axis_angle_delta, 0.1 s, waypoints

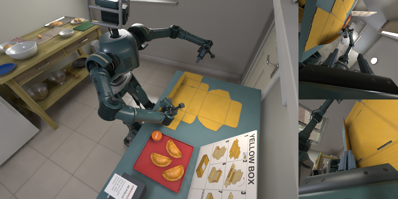R 424 -86 49, -27 90 -34, 73 -4 -69, 2. L 494 324 131, -7 -100 -4, 34 -6 94, 60. Base. Camera 649 -699 755, -36 58 -73, 89 46 -7

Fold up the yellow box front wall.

right position: 0.3 0.3 -0.7; rotation: 0.09 0.99 -0.08 4.9; gripper: 0.0
left position: 0.1 0.0 0.0
base: 0.0 0.0 0.0
